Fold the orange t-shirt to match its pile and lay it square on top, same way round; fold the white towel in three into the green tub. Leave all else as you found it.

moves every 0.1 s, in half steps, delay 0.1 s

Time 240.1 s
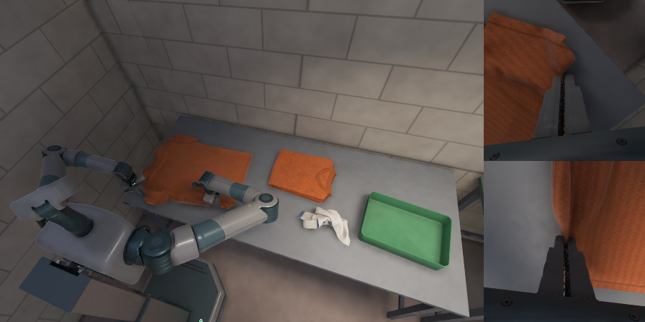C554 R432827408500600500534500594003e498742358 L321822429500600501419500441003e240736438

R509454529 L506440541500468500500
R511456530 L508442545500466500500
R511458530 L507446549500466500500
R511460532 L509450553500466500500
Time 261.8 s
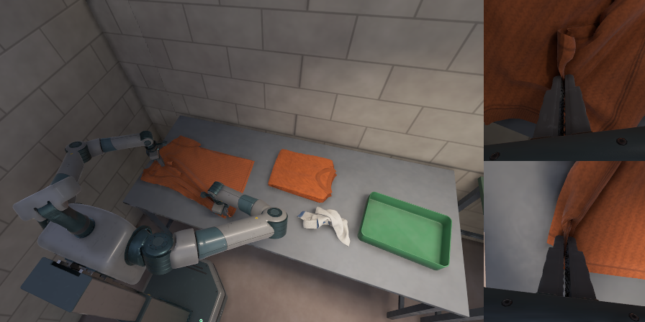C554 R442835395500600500534500594012e505745342 L337834484500600500526500404003e263744447

hold
hold
hold
hold
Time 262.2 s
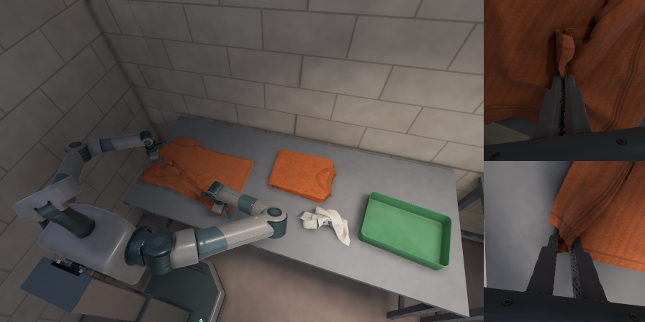C554 R442836394501600499534501594018e505745343 L336834485500600501526501404003e263744447

R496498492
R492498484502500501500
R486498471
R483494461502498501503
R482482456
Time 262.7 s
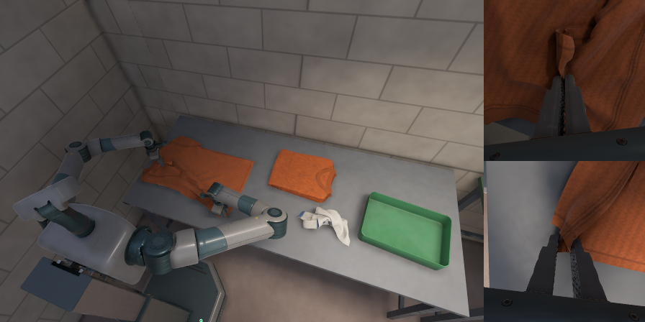C554 R441835392500600500534500594018e505745341 L337834485500600501526501404003e263744447

R482468456502498501511
R486456468e509478491
R491448481500500500520
R493442495
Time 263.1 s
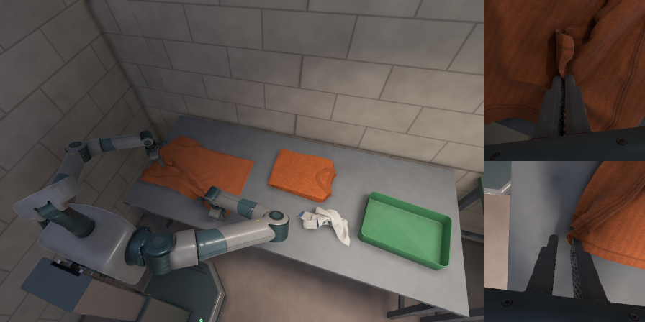C554 R439830386500600501533499594038e507743339 L337834485500600501526501404003e263744447

R492436504500500500509
R494430513
R493426517500500500506
R494428523
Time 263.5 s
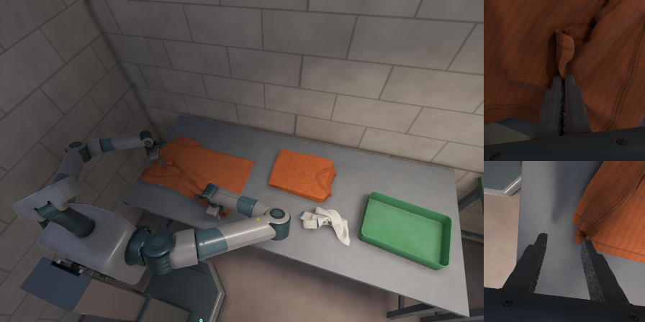C554 R438822387500600501533499594053e507739340 L337834485500600501526501404003e263744447

R496432524498500499503
R496444524
R498454520
hold
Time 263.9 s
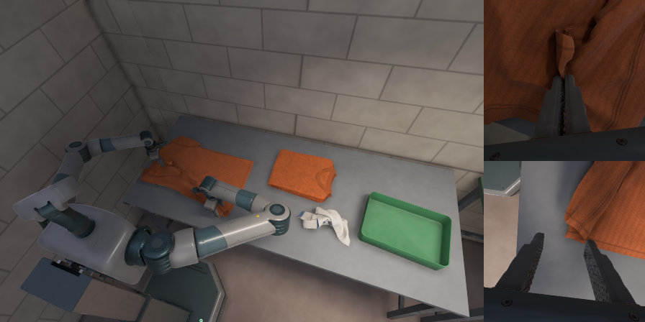C554 R437811391500600500533500594056e507734344 L337834485500600501526501404003e263744447

hold
hold
R498496499
hold
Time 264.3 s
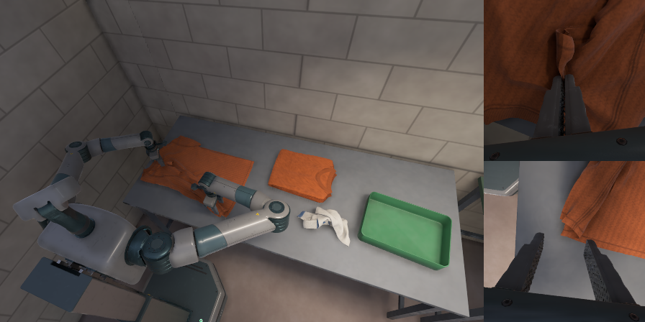C554 R437809392500600500533500594056e507733344 L337834485500600501526501404003e263744447

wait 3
R500506503502504501500
R501516508502508501494
R502532518500514500500e495512511
R503546524500518500494
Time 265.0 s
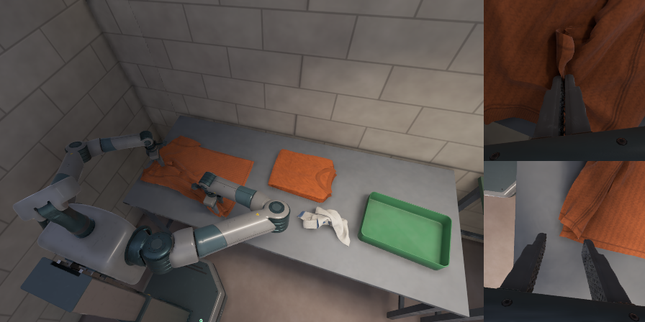C554 R438812394500600500538500593043e507734345 L336834485500600501526501404003e263744447

R501560530500524500500
R503570531500528500495
R503578524500530500500
R502582518503530500500
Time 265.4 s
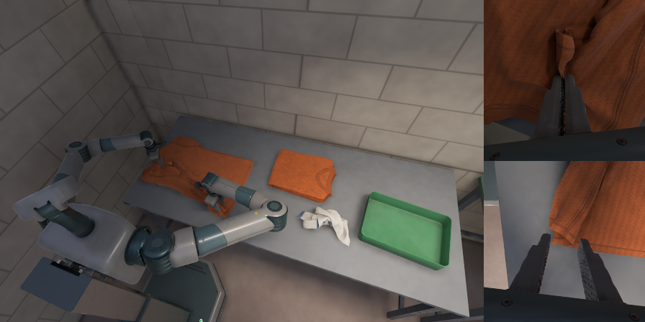C554 R438821398500600500549500587038e505739347 L336834485500600501526501404003e263744447

R500580510503522500500
R499574504503514500500
R499558502
R498544499
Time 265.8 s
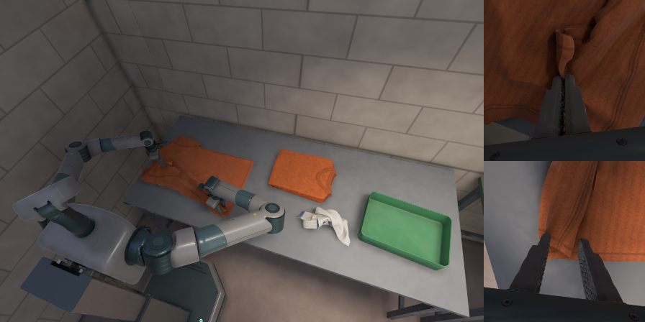C554 R438834400500600500557500582038e503746347 L337834485500600501526501404003e263744447

R498526499
hold
R500504497500500500500
hold
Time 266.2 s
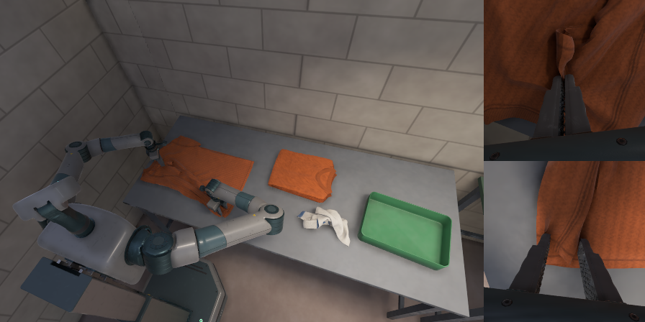C554 R438836400500600501557500582038e502748347 L336834485500600501526501404003e263744447

hold
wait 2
R498500499500500500490
R498500499500500500490
R498500499500500500490
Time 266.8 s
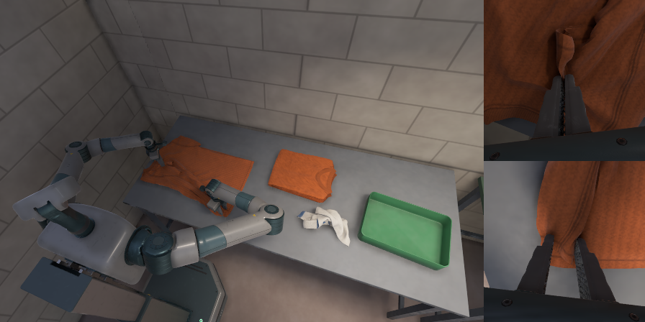C554 R438837400500600500557500582029e502748347 L336834485500600501526501404003e263744447

R498498499500500500490
R500498497500500500491
R501498498500500500491
R501498498500500500495
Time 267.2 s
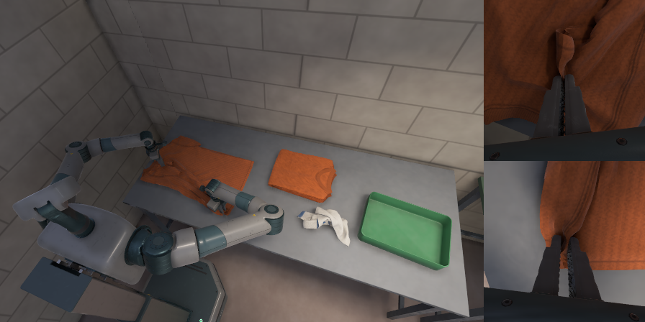C554 R438836399500600500557500582004e502748347 L336834485500600501526501404003e263744447

R500500500500500500495
hold
R498500499
hold
R500498497500500500490
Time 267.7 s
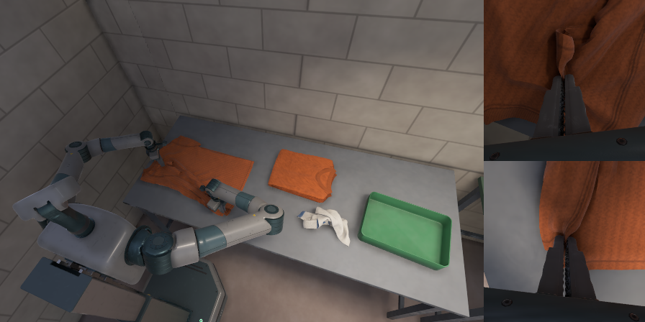C554 R438837400500600500557500582004e502748347 L336834485500600501526501404003e263744447

hold
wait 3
R502490501501498498500
R504482505
R508468513501494498500e504476512
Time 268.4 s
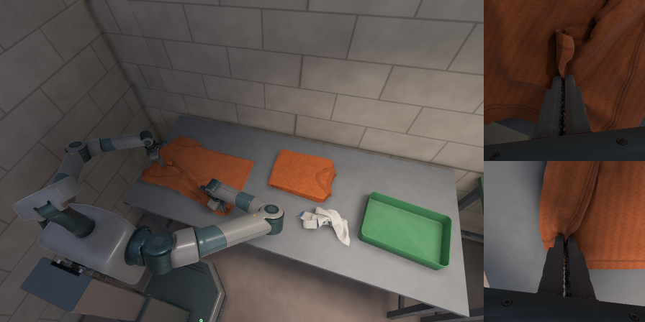C554 R439835400500600500557500582004e502748347 L337834485500600501526501404003e263744447

R512460521500490500500
R518458530500486500500
R522462535500484500500
R526468543500484500500
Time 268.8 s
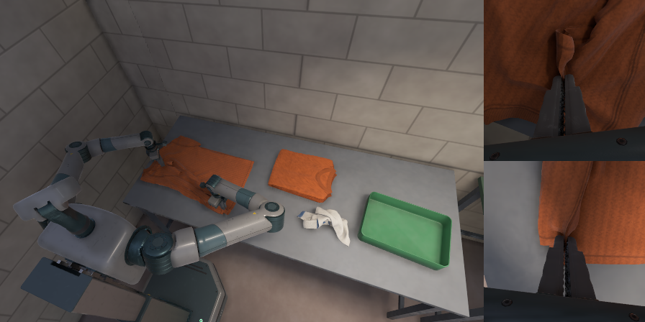C554 R441830404500600500552500586004e503743349 L336834485500600501526501404003e263744447

R528474544500484500500
R525482542500486500500
R520490534501488498500
R514494522
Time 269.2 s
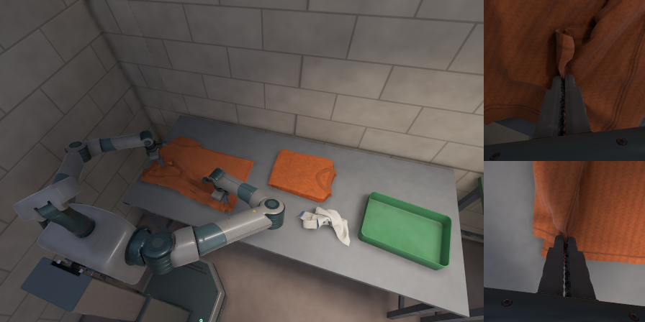C554 R445827411500600500544500590004e503741351 L337834485500600501526501404003e263744447

hold
hold
hold
hold
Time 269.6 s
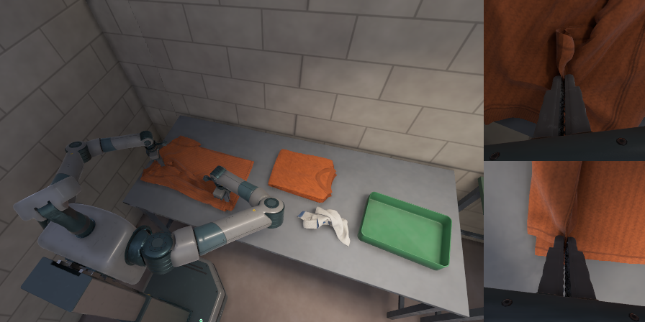C554 R446827412501600501544499590004e503740351 L336834485500600501526501404003e263744447

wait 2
R502510504499496502500
R504520508499494502500
R505530513499492502500
R507532515500492500500
R507534517500490500500
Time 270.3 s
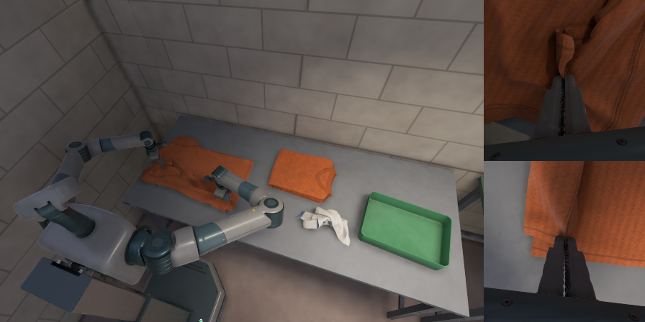C554 R447831414500600500541500591004e502742352 L336834485500600501526501404003e263744447

R507532515500490500500
R505524511
hold
hold
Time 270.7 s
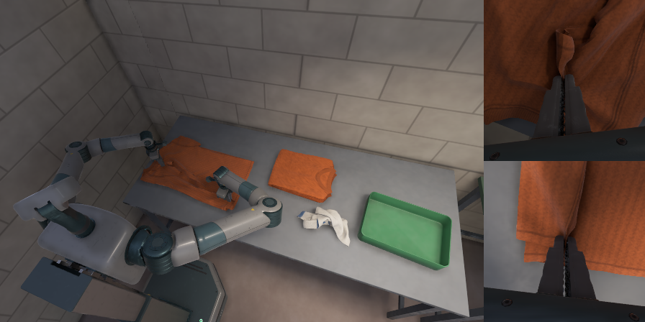C554 R448835416500600500537500593004e501744353 L337834485500600501526501404003e263744447

hold
hold
R501498498500500500515 L500498497500500500515
hold
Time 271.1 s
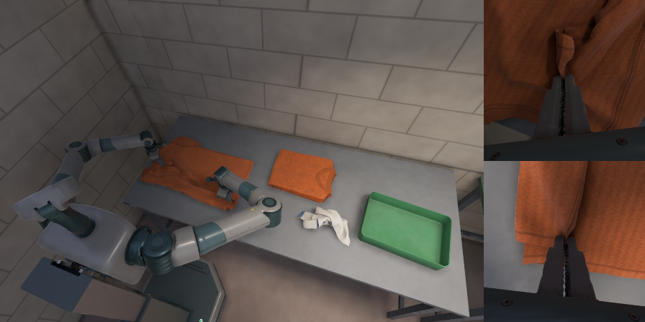C554 R448835416500600500537500593019e501744353 L336834485500600501526501404018e263744447

hold
R498498499
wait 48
R502498504 L497498508
R505498513 L495498518498500499500
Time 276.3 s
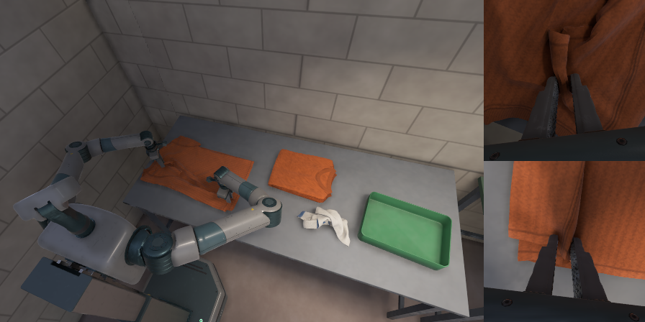C554 R448835416500600500537500593019e501744353 L337834485500600501526501404018e263744447

R510496527 L491496533
R514494536 L488494545
R515480545 L486478554
R517464549501500498504 L487462557500502500504
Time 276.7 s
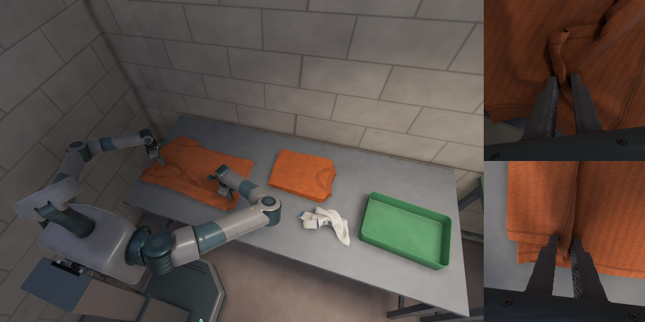C554 R449835420499600500537501593019e500744356 L335834490500600500526500404018e264744448

R517448549e492472529 L491446548500508500500
R515440548501500498505e491464533 L497440535500514500504
R512438545 L503436527502518501500
R509436546500498500503 L507434522502520501503
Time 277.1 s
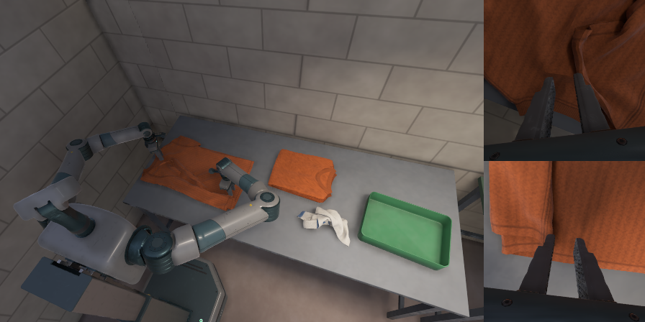C554 R452828427500600500537500593027e499739360 L334827497501600499522499403026e266740449

R507436546 L508434520502520501500
R507432546500498500504 L508430520500520500504
R502432546 L506430516500520500500
R499428546500500500504 L506428516500520500504e516458511
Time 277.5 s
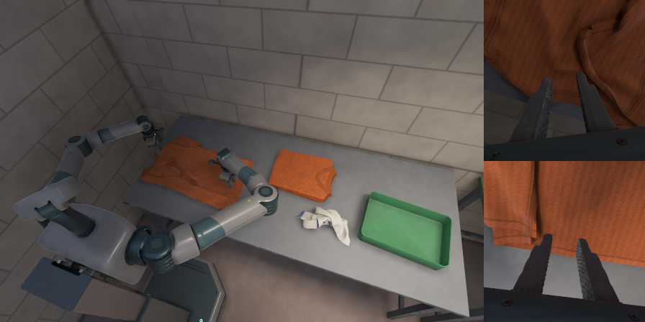C554 R453819435500600500536500593034e497734364 L335817500500600500512500401033e267735450

R496428544500500500500 L505428513500522500500e519462511
R495426545500500500504 L505426513500522500504e519462511
R492424543500498500500 L504424512500522500500e516464509
R491422545501498498503 L504422512500520500503
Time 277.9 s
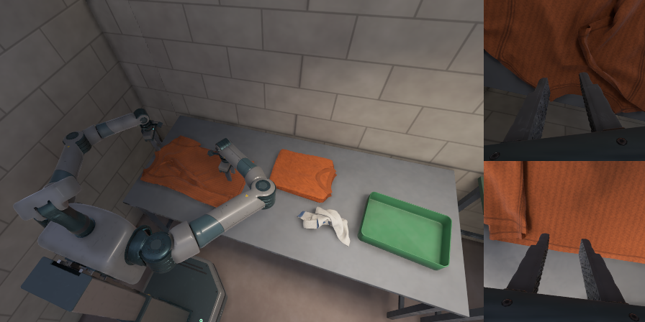C554 R453808442500600500536501593042e495729369 L336806503500600500501500400041e269729452

R487420542 L502420511500520500500
R485416543501498498504 L503418510500520500504
R481414541 L503418507500520500500
R478412541500498500504 L503414507500520500504
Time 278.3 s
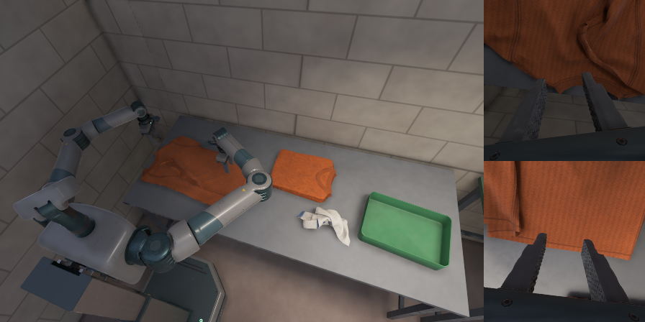C554 R451796449500600500535500594049e491723375 L337795505500600500490500401048e269723452

R475410539 L502414504500520500500
R474408538500500500504 L502410504500520500504
R472406536e474472530 L502410504500520500500e518452505
R469406534 L502408504500520500500
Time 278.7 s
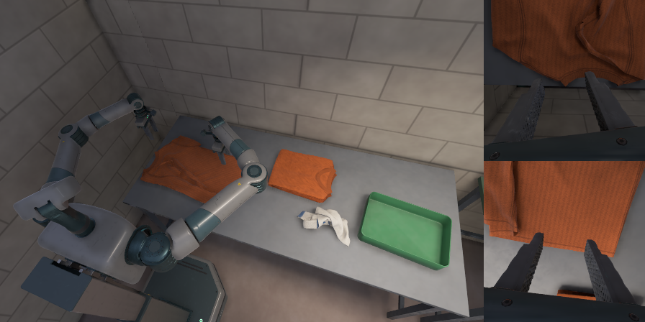C554 R447781456500600500535500594056e487717380 L337780506500600500478500402056e270717453

R469410530500498500500e463448535 L502412501500520500500
R470418525500498500504e462448537 L501420498500518500504
R475432519e470452525 L500436497500514500500
R481448513e474472523 L500450497500510500500
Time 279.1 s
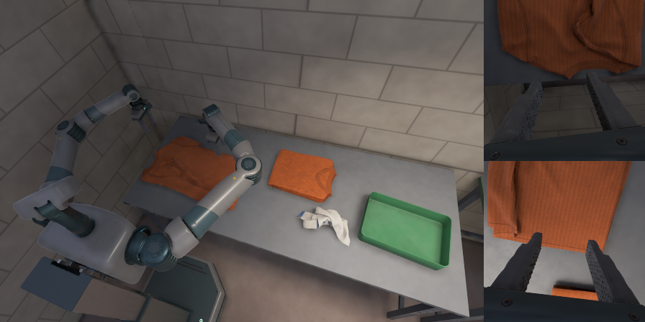C554 R442768460500600500534500594060e482709385 L337768507500600500469500405060e271710453

R488466506
L501482498
hold
hold
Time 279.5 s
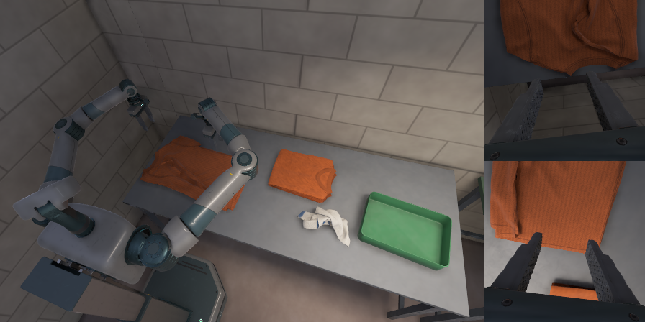C554 R441764461500600500534500594060e480707386 L338765507500600500466500406060e272708453

hold
R500498497
hold
B506500500
B516501500
B528502500
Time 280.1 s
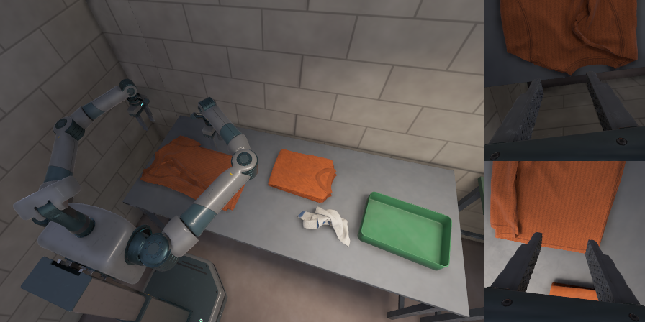C554 R441764462500600500534500594060e481707389 L338764508500600500466500406060e273708455

B537502500
B542502500
B543502500
B539503500
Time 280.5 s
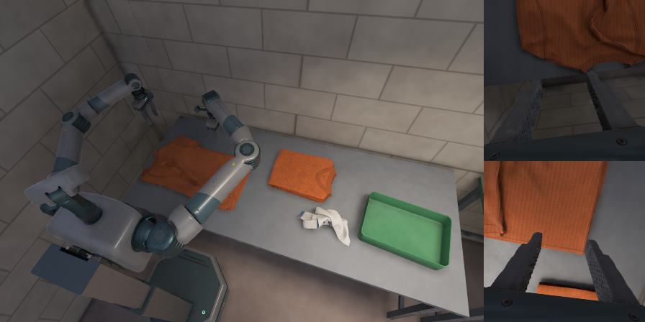C554 R446765480500600499534501594060e485707405 L343765526500600499466499406060e278709471

B532502500
B521501500
B510500500
hold
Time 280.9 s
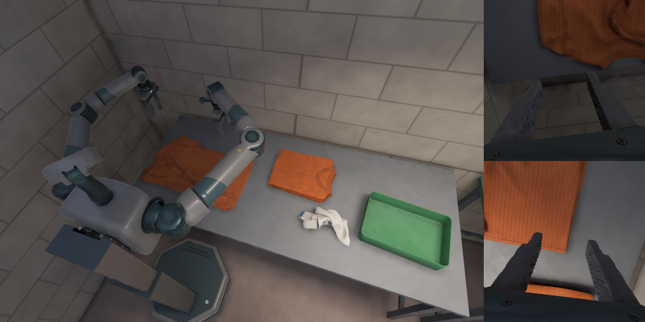C554 R449765489500600499534501594060e489707413 L345765535500600499466499406060e279708480

hold
hold
hold
hold
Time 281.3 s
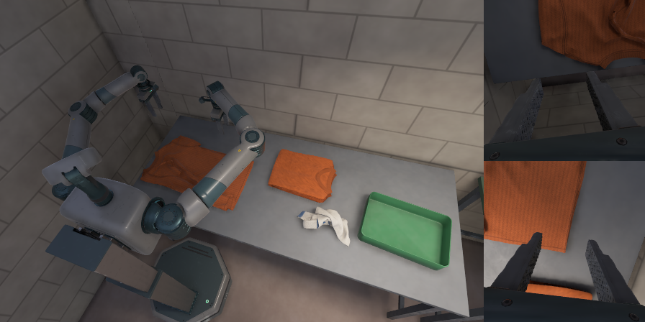C554 R449764488500600500534500594060e488707413 L345764533500600500466500406060e280708480

hold
hold
hold
R507506493 L505506496
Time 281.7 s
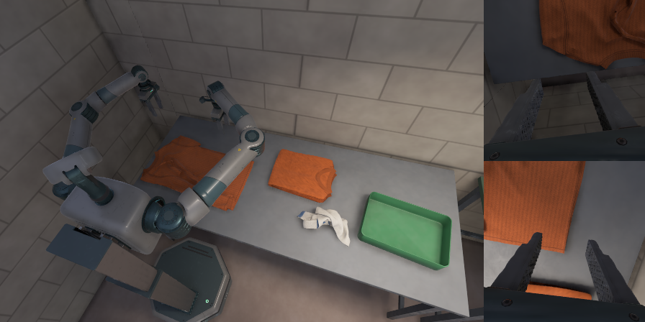C554 R449764489500600500534500594060e488707414 L345764534500600500466500406060e280708480

R519518491500500500497 L512518501500500500497
R535536488 L521536505
R549552486500502500497 L529550508
R563568480 L536566508500502500500
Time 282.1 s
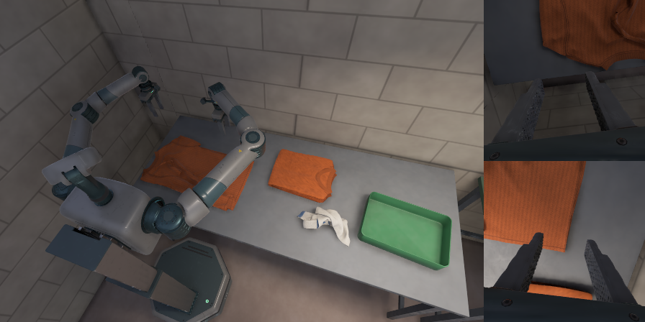C554 R452767488500600500534500594056e491710412 L347768535500600499466499406057e282711481

R570580476 L541576507500502500497
R572588475 L541588507
R570594476500502500496 L540592509503502500500
R564598479 L538596509e550550506
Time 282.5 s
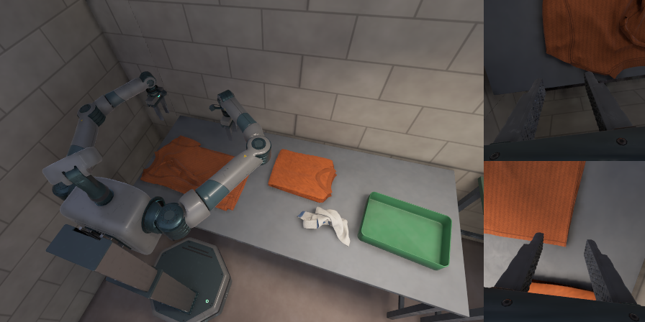C554 R462780485500600500535500594052e496717406 L353779536500600499466499406054e288717482

R560600481 L533596509503502500496e547548503
R553600481 L530598506e549550503
R549600483503502500496 L525600506e543550498
R540602484 L524602504501502498500
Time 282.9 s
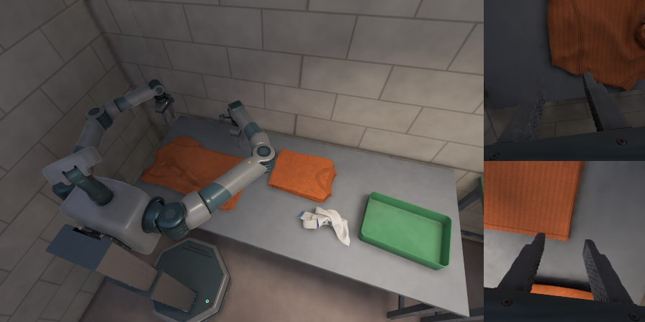C554 R472797482500600500535500594049e500724401 L359796538500600499465499406050e294724482

R534602487 L518602505501502498496
R524604490500502500500 L513604502
R517604493500502500500 L509606501502502501500
R511606495 L506606499
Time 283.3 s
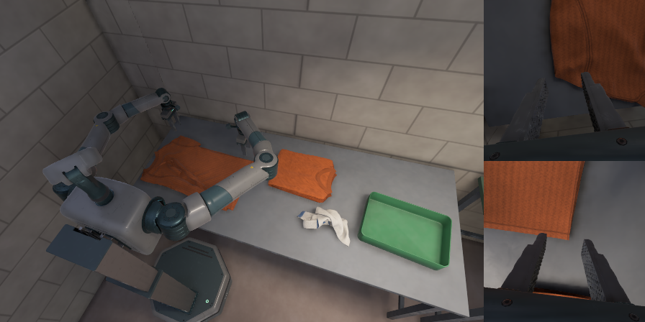C554 R476811481500600500536500593048e500732399 L361810539500600500464500407046e299733481

R505606496501502498497 L503606500502502501500
R501600498 L500600497
R500590497 L500590497
R498572499 L498572499
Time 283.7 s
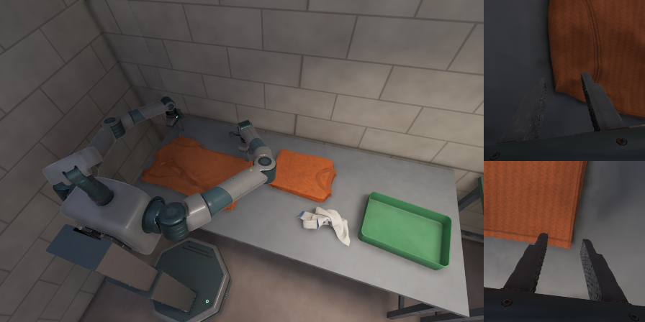C554 R478827480500600500537500593045e498740400 L362826539500600500463499407046e304742480

R498554499 L497554498
R498532499
L498516496
R500504497
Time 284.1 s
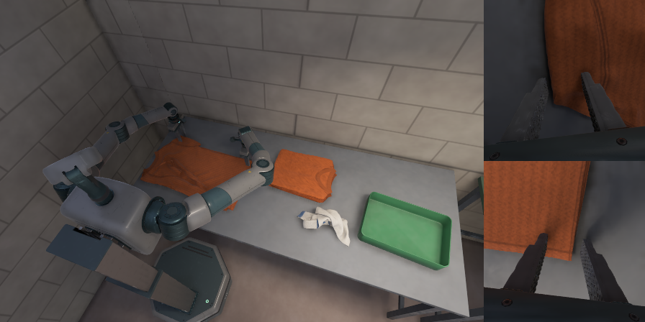C554 R478836481500600500537500593045e496744400 L362835539500600500463500407046e305746478

hold
hold
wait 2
R498500499 L500500497
R498504499 L500502497
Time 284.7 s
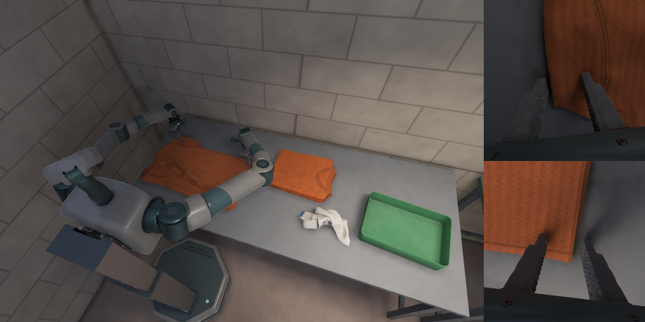C554 R478836480500600500537500593045e496744400 L362836539500600500463500407046e305746478

R498506499 L500506497
R498508499 L500506497
R500508497 L500508497
R498506496 L498508496
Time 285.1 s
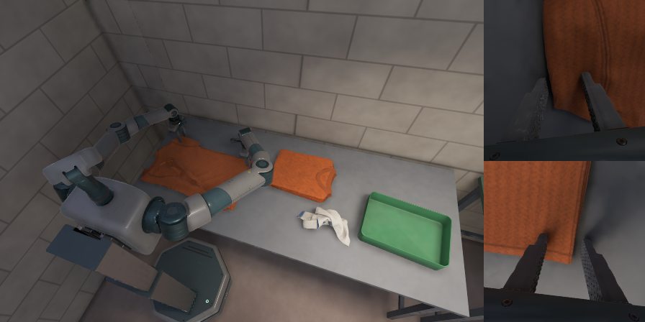C554 R478838481500600500537500593046e496745400 L362837539500600500463500407046e306747478

R498506496 L497508498
R498506499 L497508498
R498508499 L498508499
R498506499500500500494 L498508496500500500493
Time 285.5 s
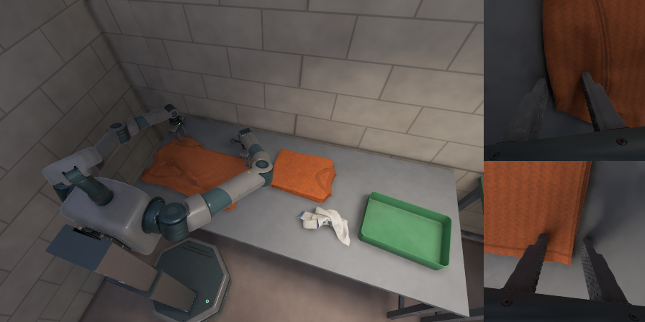C554 R478838481500600500537500593045e495745401 L362838539500600500463500407046e307747478

R498506496
R497504493500500500493 L497506493500500500493
R497504493 L497506493
R497504493502500501492 L496506492501500498492
